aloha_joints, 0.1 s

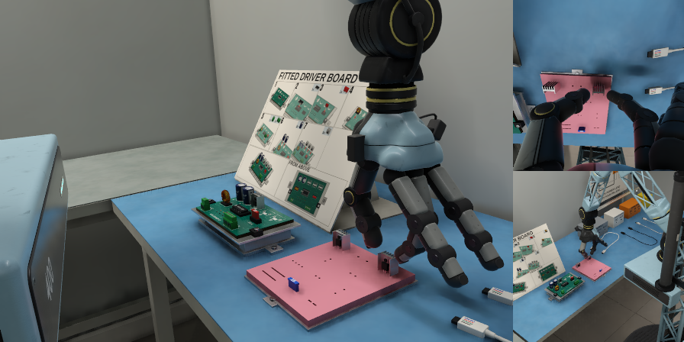R joints -31 34 -19 125 26 25 74, 558 140 841, -1 0 -100, 14 -99 0, 29, tips 0 -27 176, 30 125 157, 0 25 178, -30 124 157. Torso joints 489. Camera 210 -304 1098, 34 90 -27, 93 -37 -7
[-0.549, 0.589, -0.325, 2.188, 0.451, 0.431, 1.291, 0.19, 0.000, -0.027, 0.176, 0.030, 0.125, 0.157, 0.000, 0.025, 0.178, -0.030, 0.124, 0.157, 0.489]

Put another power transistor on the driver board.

[-0.531, 0.611, -0.306, 2.188, 0.465, 0.407, 1.277, 0.19, 0.000, -0.028, 0.176, 0.030, 0.125, 0.157, 0.000, 0.025, 0.178, -0.030, 0.123, 0.157, 0.489]
